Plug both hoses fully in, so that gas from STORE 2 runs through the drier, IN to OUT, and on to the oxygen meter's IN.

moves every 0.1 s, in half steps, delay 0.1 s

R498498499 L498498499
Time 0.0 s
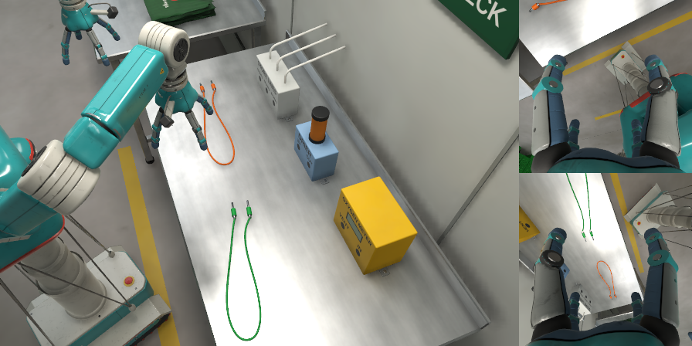C554 R457670406499600501433499574126t500427623i572500623m500572623r428500623e420633346 L389670477501600499567499426126t500573623i573500623m500427623r427500623e320632492

B503500497
B512500487
B524499473
R506500501 L506500501 B535499460
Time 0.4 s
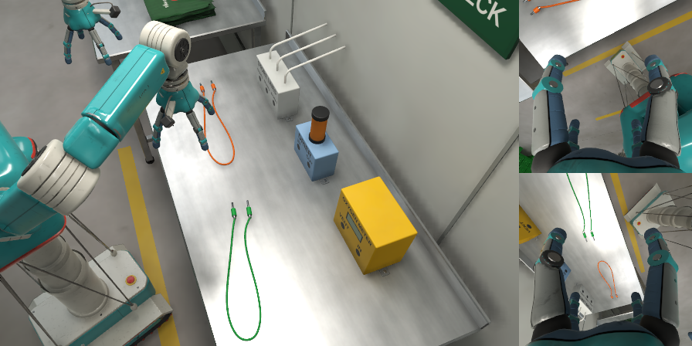C554 R459669405500600501434499575126t500427623i572500623m500572623r428500623e421633346 L392670477501600499566499425126t500573623i573500623m500427623r427500623e322632493

B545498450
B553497441
R499498497 B561495437
B564493437
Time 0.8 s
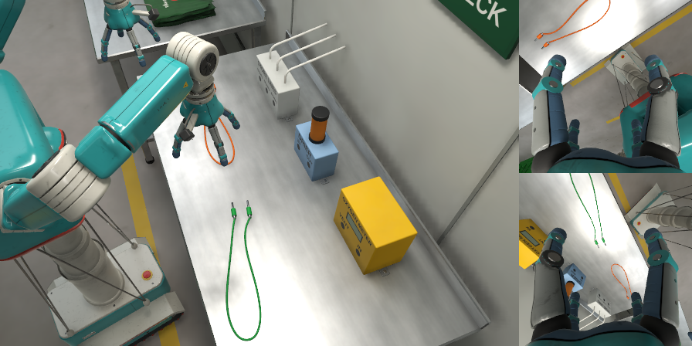C554 R475669393500600501449499586126t500427623i572500623m500572623r428500623e428634342 L424670477501600499551499414126t500573623i573500623m500427623r427500623e359632506

R504500499 L506500500 B566492437
B564491444
B561490458
B554489466
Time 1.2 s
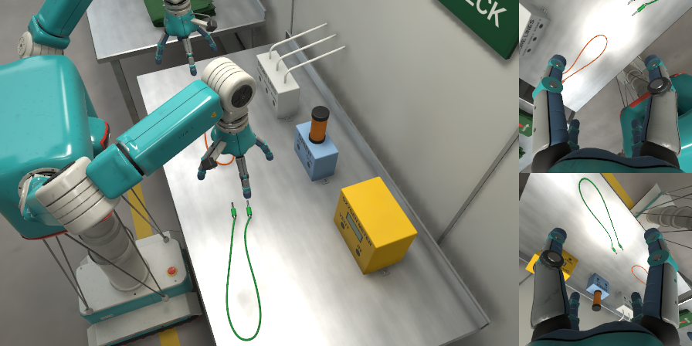C554 R489670377500600501468499595126t500427623i572500623m500572623r428500623e430634337 L456670469500600499532499405126t500573623i573500623m500427623r427500623e394632511

R500498500 B546488473
B537486483
R494496500 L492494501 B526485496
B515484509
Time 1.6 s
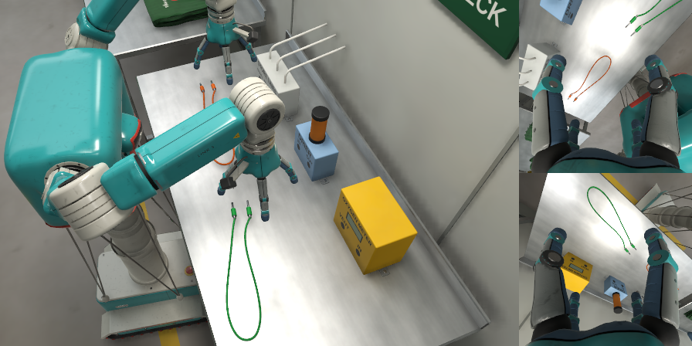C554 R499670366500600501482499598126t500427623i572500623m500572623r428500623e435634335 L479670462500600499518499402126t500573623i573500623m500427623r427500623e425632512

R492494501
hold
hold
hold
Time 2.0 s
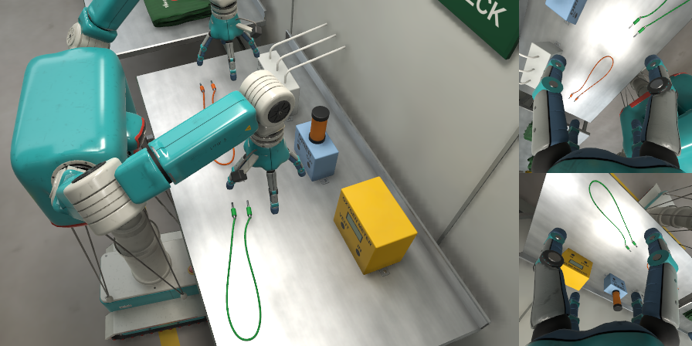C554 R502669370500600501479499598126t500427623i572500623m500572623r428500623e441634336 L479670466500600499521499402126t500573623i573500623m500427623r427500623e426632513

hold
hold
hold
hold
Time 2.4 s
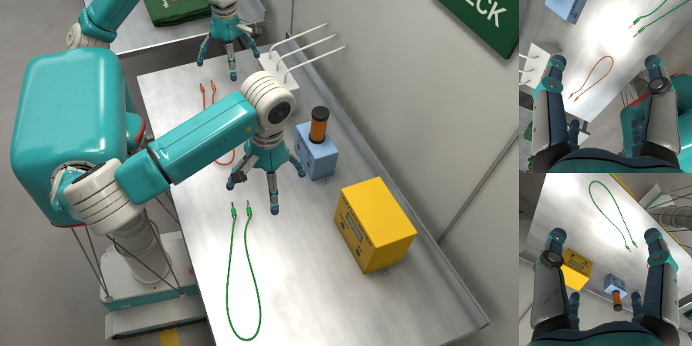C554 R503670370500600501479499598126t500427623i572500623m500572623r428500623e440634336 L479670466500600499521499402126t500573623i573500623m500427623r427500623e426632513

hold
hold
R495514508t500508500i492500500m500492500r508500500 B500500500
R493534519500498500500t500512500i488500500m500488500r512500500e509518483
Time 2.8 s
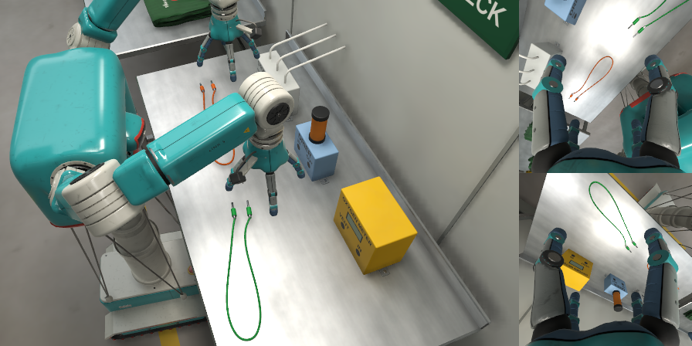C554 R502670370500600501479499598126t500428623i572500623m500572623r428500623e440634336 L479670465500600499521499402126t500573623i573500623m500427623r427500623e426632513

R488554527502494498500t500511500i489500500m500489500r511500500e510524479
R491572537504488498500t500509499i490500499m500490499r510500499
R489586545504482498500t500506500i490500500m500490500r510500500e515530481
R486592549506476496500t500505500i489500500m500489500r511500500 L498498502
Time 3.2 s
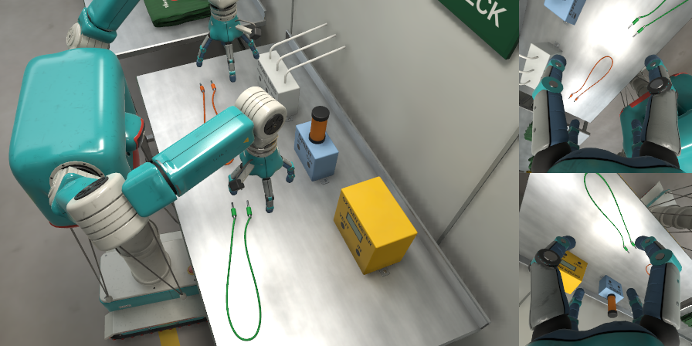C554 R500684377501600502473498596103t500441623i558500623m500558623r442500623e441638333 L479670465500600499521499402126t500573623i573500623m500427623r427500623e426632513

R482594550508472495500t500505500i488500500m500488500r512500500
R482594550510468497500t500506500i489500500m500489500r511500500
R484594549510468497500t500508500i489500500m500489500r511500500e524520502
R486594549510466497500t500508500i488500500m500488500r512500500e527520508
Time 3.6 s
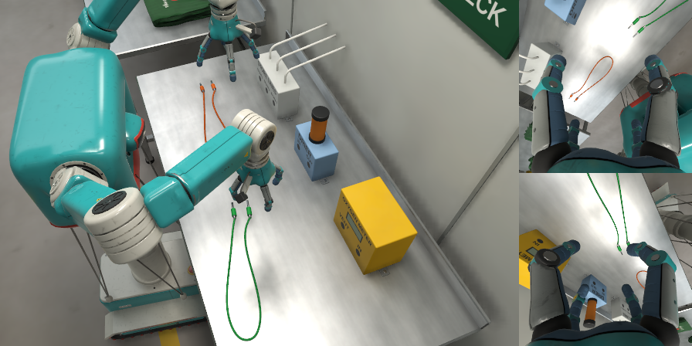C554 R497705388502600509453493588084t500448623i545500623m500545623r455500623e446644330 L479670465500600499521499402126t500573623i573500623m500427623r427500623e427632513

R484594549512466497500t500509500i488500500m500488500r512500500e533526511
R484594547512466499500t500508500i488500500m500488500r512500500e537528515
R486594547510466499500t500511500i489500500m500489500r511500500e542530523
R486596547510466499500t500512500i494500500m500494500r506500500e544534527
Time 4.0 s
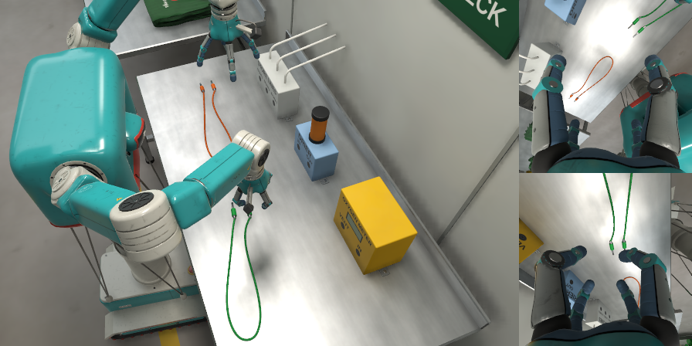C554 R494726399500599517432488572060t500458623i532500624m500532624r468500624e453649333 L479670465500600499521499402126t500573623i573500623m500427623r427500623e427632513

R484596547510468501500t500512500i495500500m500495500r505500500e547540532
R485594545508472501500t500504499i493500498m500493498r507500498e549544536
R487584539506480500500t500515494i475500489m500475489r525500489e543542537
R489572533504488500500t500503499i496500498m500496498r504500498e535534533
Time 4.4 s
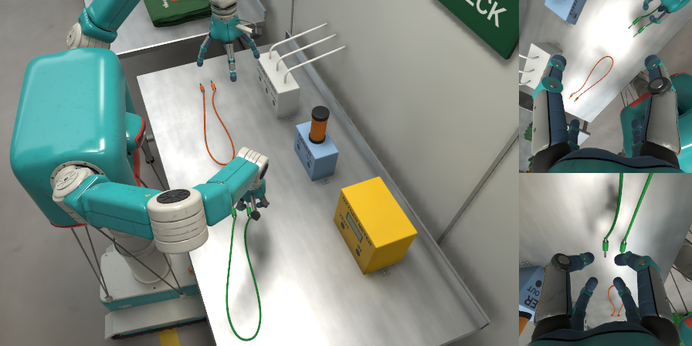C554 R491747409495597522418483554041t500470623i524500623m500524623r476500623e464657340 L479670465500600499521499402126t500573623i573500623m500427623r427500623e426632513

R490554523t500515495i484500492m500484492r516500492e526526528
R493536515t500497503i513500505m500513505r487500505e518518521
R496518506e509510511
Re502502502
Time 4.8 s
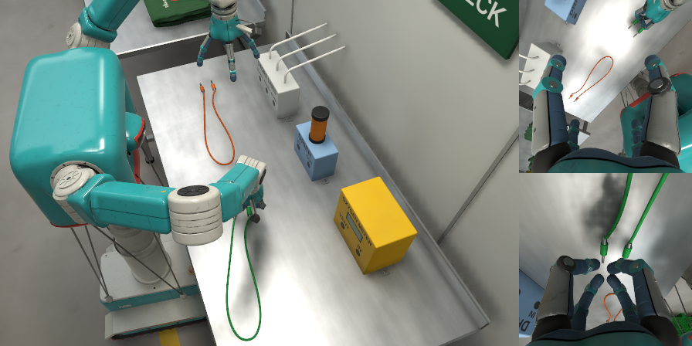C554 R489759414494597523416483551023t500479621i515500619m500515619r485500619e470663347 L479670465500600499521499402126t500573623i573500623m500427623r427500623e426632513

L498496498
hold
R498498500
hold
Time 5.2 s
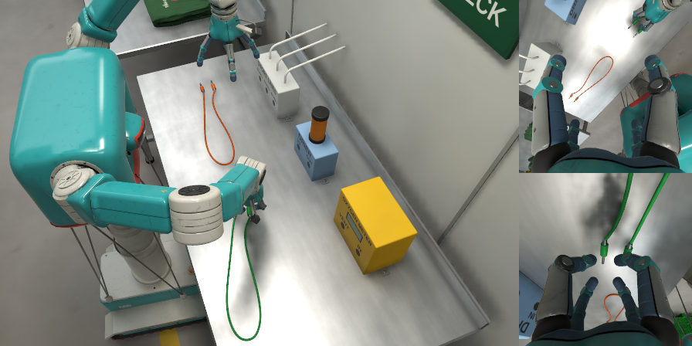C554 R489759414494597523416483551038t500474623i525500623m500525623r475500623e470664347 L479670465500600499521499402126t500573623i573500623m500427623r427500623e426632513

R498506498500502498500
R500520496498506498500
R502530494496508498500
R504534494496508498500
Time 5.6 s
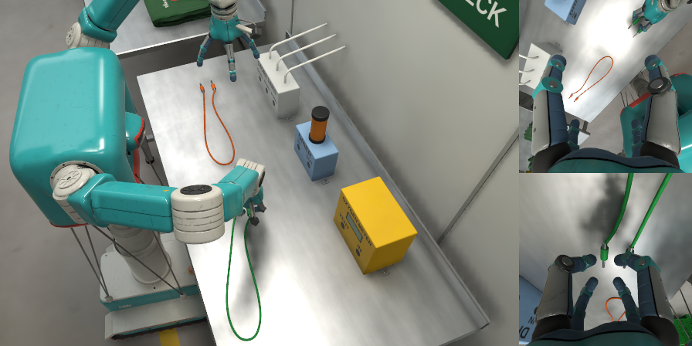C554 R489762413496597522417484554038t500474623i526500623m500526623r474500623e471665348 L479670465500600499521499402126t500573623i573500623m500427623r427500623e427632513

R502534496498508498500e510510519
R500530498498506500500
R500524498498504500500
R498518498
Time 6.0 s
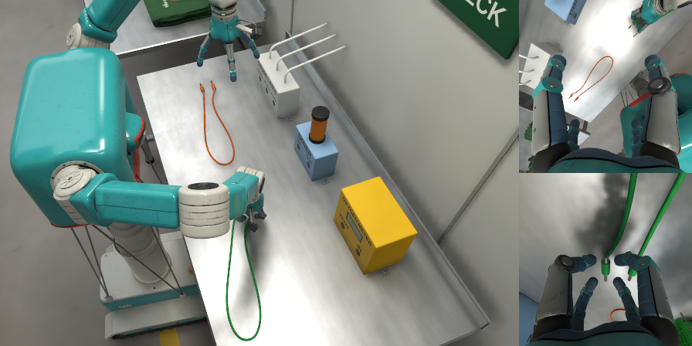C554 R490770412497598520420485558038t500474623i526500623m500526623r474500623e473667351 L479670465500600499521499402126t500573623i573500623m500427623r427500623e426632513

R498514498t500505500i495500500m500495500r505500500
R498510500
R500506500t500505500i495500500m500495500r505500500
R500502500t500505500i495500500m500495500r505500500
